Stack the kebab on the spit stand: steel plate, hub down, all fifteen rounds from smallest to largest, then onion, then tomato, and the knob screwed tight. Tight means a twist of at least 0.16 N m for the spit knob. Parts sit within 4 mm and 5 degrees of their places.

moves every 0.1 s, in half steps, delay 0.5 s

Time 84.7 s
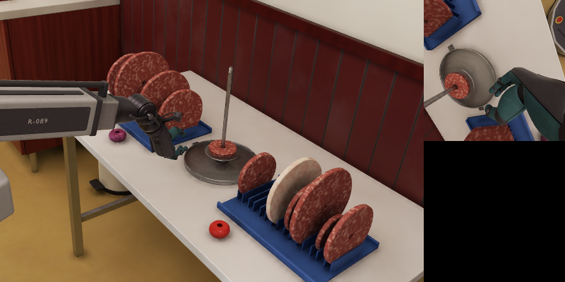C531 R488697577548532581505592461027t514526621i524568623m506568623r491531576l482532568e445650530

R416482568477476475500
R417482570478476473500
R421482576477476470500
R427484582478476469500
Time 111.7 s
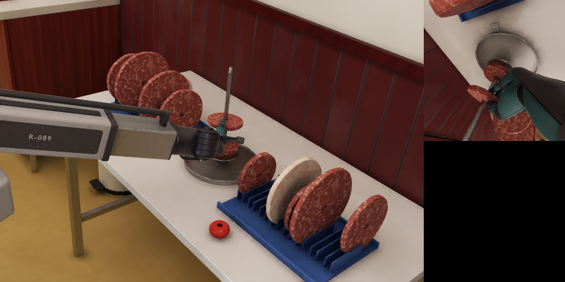C531 R520684575520482596500598519010t516534622i524559622m506559622r492529564l483531556e484659512

R502502501498500499500t502518493i497488496m499490495
R501506498490498502500t501506498i500496499m499497499r500500499
R500512496482498504500t500499500i502500500m500501500r500500499l500500499
R499514493472498506500i501500500m500501500r500500499l499500500
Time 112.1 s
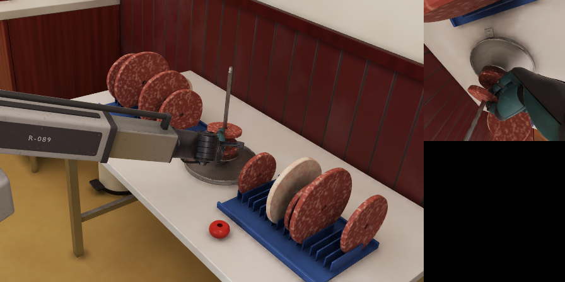C531 R520689575521486597499599514010t516534622i524559622m506559622r492529564l483531556e484661513

R498514490465500507500t500499500i501500500m500501500r499500500l500500501
R496506489465500507500i500501500m500501500r500500501l500500501
R497502487470500507500t500497500i501503500m500503500
R499504484480498503500t500494500i500508500m500506500r500500503l500500502
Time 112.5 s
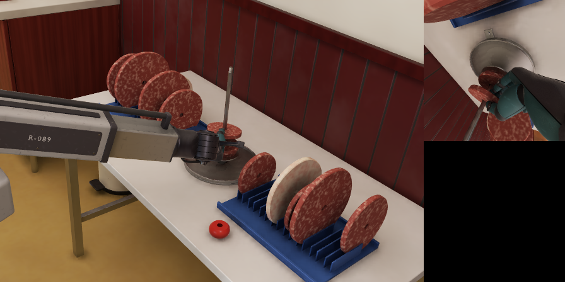C531 R520690575521488597499599513010t516534622i523559622m506559622r492529564l483531556e485660513

R498508481t499494500i500509500m500506500r500500505l501499506
R497510480499500502500i499507500r500502509l500501510
R495508479i499503500m500502500l500500505
R496506478i499500500r500501504l500502508
